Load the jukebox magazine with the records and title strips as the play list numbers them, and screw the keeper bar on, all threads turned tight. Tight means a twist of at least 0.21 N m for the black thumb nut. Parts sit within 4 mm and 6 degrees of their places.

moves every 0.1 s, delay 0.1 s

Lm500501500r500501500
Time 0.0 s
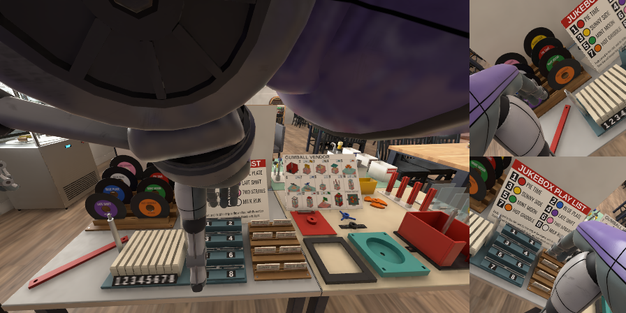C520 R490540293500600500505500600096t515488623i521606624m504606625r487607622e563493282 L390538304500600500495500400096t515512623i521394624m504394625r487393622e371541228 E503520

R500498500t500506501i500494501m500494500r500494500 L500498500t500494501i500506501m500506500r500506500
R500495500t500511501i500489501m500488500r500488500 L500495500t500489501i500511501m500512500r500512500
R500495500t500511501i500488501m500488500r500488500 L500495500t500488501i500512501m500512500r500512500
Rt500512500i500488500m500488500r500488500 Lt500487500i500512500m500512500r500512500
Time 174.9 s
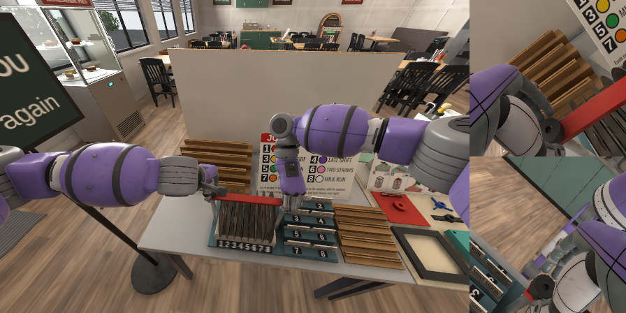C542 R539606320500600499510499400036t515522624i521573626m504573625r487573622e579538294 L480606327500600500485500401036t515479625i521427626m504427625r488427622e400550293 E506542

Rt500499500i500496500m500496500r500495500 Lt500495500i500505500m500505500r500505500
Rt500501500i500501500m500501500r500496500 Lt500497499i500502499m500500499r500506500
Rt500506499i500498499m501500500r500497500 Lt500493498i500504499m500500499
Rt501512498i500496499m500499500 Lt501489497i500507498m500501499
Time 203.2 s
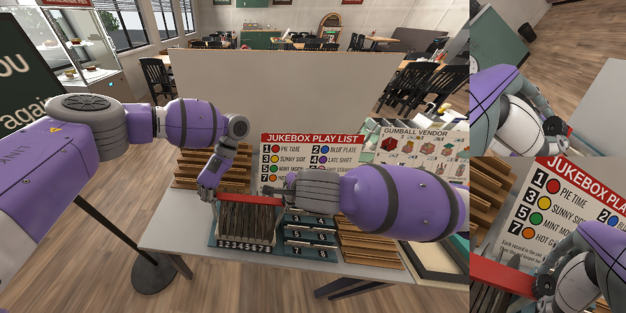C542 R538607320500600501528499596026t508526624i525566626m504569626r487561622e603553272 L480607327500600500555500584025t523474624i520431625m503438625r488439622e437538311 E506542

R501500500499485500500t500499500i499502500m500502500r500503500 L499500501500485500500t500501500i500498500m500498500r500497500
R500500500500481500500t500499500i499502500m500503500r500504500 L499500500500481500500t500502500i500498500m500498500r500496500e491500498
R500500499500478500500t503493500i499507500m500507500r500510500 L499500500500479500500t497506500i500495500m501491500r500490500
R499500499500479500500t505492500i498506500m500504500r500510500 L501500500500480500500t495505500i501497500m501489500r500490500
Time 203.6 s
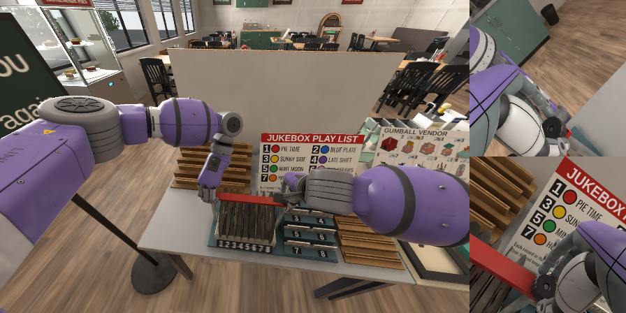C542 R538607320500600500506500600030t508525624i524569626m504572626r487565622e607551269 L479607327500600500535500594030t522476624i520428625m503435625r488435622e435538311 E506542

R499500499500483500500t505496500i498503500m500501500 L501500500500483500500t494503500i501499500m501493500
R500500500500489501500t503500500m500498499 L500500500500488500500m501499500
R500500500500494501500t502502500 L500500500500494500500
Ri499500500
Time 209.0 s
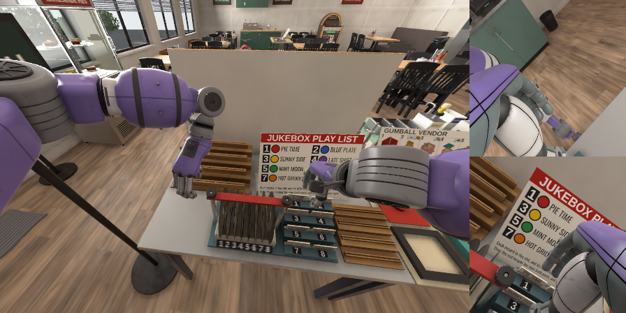C542 R552588311500600500503500600044t515517624i521576625m504576625r487577621e620539248 L464588321500600500533499594044t515483624i521423626m504423625r488423622e416523304 E506542

R514493491500491500500 L485494495500491500500
L493498498
L499500500
L500500500499500501500
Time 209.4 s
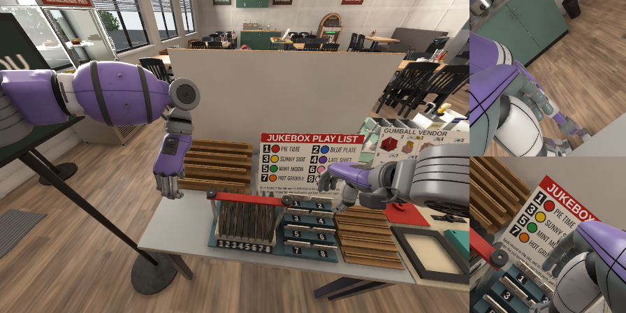C542 R557586308500600501492499600044t515517624i521576625m504576625r487577621e622537241 L459586319501600501521499598044t515483624i521423626m504423625r488423622e411523301 E506542

L500500500
hold
hold
hold
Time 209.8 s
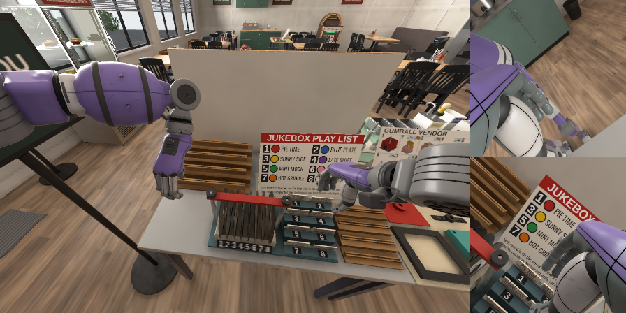C542 R557586308500600500492500600044t515517624i521576625m504576625r487577621e622537241 L459586319500600500521500598044t515483624i521423626m504423625r488423622e411523301 E506542

hold
hold
hold
hold
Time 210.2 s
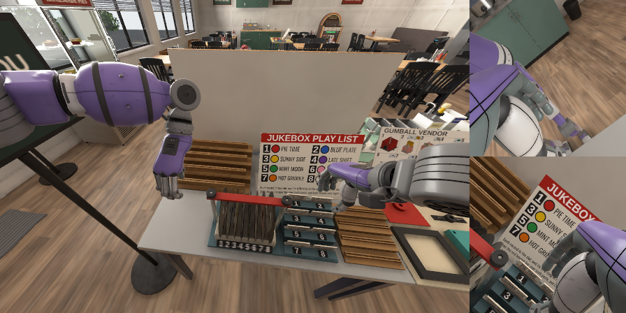C542 R557586308500600500492500600044t515517624i521576625m504576625r487577621e622537241 L459586319500600500521500598044t515483624i521423626m504423625r488423622e411523301 E506542

hold
hold
hold
hold
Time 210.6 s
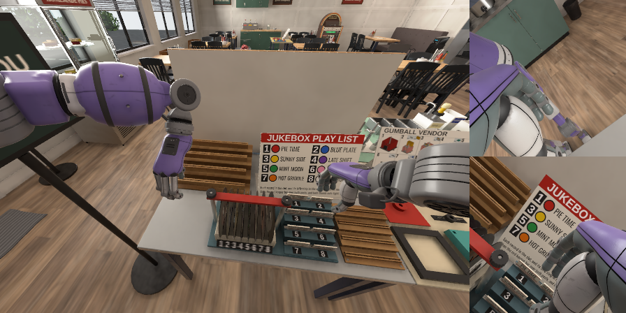C542 R557586308500600500492500600044t515517624i521576625m504576625r487577621e622537241 L459586319500600500521500598044t515483624i521423626m504423625r488423622e411523301 E506542

done
